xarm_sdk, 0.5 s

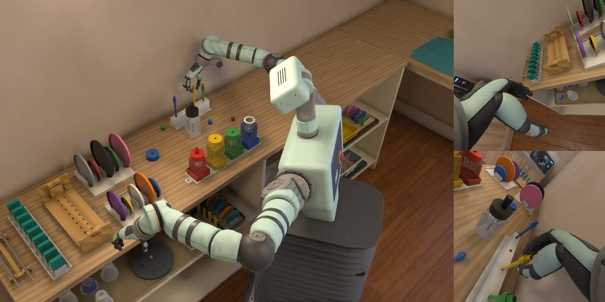R 616 -418 145, 0 0 -100, 65 76 0, 21, tips 13 22 104, 20 55 105, 5 56 105. L 485 464 201, 0 0 -100, -99 -14 0, 60, tips 13 -3 104, 20 -75 105, 6 -76 105. Base. Camera -23 1183 1361, 21 -70 -68, -96 -29 0
right.set_servo_cartesian([616.1, -417.8, 145.2, 179.8, 0.2, 139.3])
right.set_gripper_position(216)
right.move_thumb(12.8, 22.4, 104.4)
right.move_index(20.1, 55.3, 105.5)
right.move_middle(5.5, 55.7, 105.3)
left.set_servo_cartesian([484.5, 464.1, 201.3, 180.0, 0.0, -82.2])
left.set_gripper_position(634)
left.move_thumb(12.9, -2.7, 104.4)
left.move_index(20.4, -75.0, 105.4)
left.move_middle(5.6, -75.8, 105.4)
base.move(0.0, 0.0, 0.0)

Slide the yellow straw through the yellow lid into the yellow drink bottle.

right.set_servo_cartesian([616.0, -418.0, 145.3, 179.9, 0.1, 139.3])
right.set_gripper_position(53)
right.move_thumb(12.9, 27.2, 104.5)
right.move_index(20.2, 44.6, 105.6)
right.move_middle(5.5, 46.2, 105.4)
left.set_servo_cartesian([484.6, 464.2, 201.2, 179.9, -0.1, -82.2])
left.set_gripper_position(636)
left.move_thumb(12.9, -2.4, 104.5)
left.move_index(20.4, -75.2, 105.4)
left.move_middle(5.5, -76.3, 105.4)
